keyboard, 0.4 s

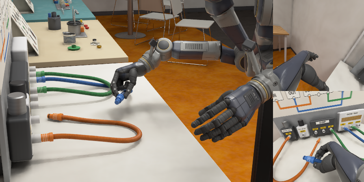R -51 526 1412, -19 70 -69, -98 -9 19, 13, tips 16 31 125, 23 59 124, 8 59 127, -10 41 61, -22 40 56. L 148 401 916, -82 55 14, 25 13 96, 96, tips 15 12 123, 21 -106 124, 4 -106 125, -13 -107 122, -28 -104 102. Base. Camera 609, 0 34 94, 100 0 0

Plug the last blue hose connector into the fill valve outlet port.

R> a31 r27 s36 k2 e18 l6 x13
